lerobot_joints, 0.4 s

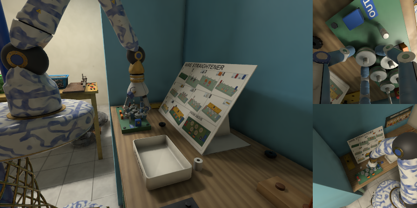R joints 3 25 7 129 -2 24 -115, 416 32 42, 3 4 -100, -51 86 2, 44, tips 0 -30 146, 27 15 147, -26 15 146. Torso joints 536. Base. Camera 285 -586 280, 31 90 -29, 95 -32 1
{"j1.pos": 2.5, "j2.pos": 24.6, "j3.pos": 6.9, "j4.pos": 129.3, "j5.pos": -1.6, "j6.pos": 24.1, "j7.pos": -115.3, "grip.pos": 31, "thumb_x.pos": 0.0, "thumb_y.pos": -29.9, "thumb_z.pos": 146.2, "index_x.pos": 26.6, "index_y.pos": 14.8, "index_z.pos": 146.6, "middle_x.pos": -26.1, "middle_y.pos": 14.9, "middle_z.pos": 146.2, "t1.pos": 535.7, "forward.pos": 0.0, "left.pos": 0.0, "turn_left.pos": 0.0}

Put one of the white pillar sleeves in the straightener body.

{"j1.pos": -0.4, "j2.pos": 21.1, "j3.pos": 5.0, "j4.pos": 127.7, "j5.pos": 0.4, "j6.pos": 29.3, "j7.pos": -107.0, "grip.pos": 28, "thumb_x.pos": 0.0, "thumb_y.pos": -27.1, "thumb_z.pos": 146.2, "index_x.pos": 23.2, "index_y.pos": 13.4, "index_z.pos": 146.6, "middle_x.pos": -23.2, "middle_y.pos": 13.4, "middle_z.pos": 146.2, "t1.pos": 535.7, "forward.pos": 0.0, "left.pos": 0.1, "turn_left.pos": 0.0}
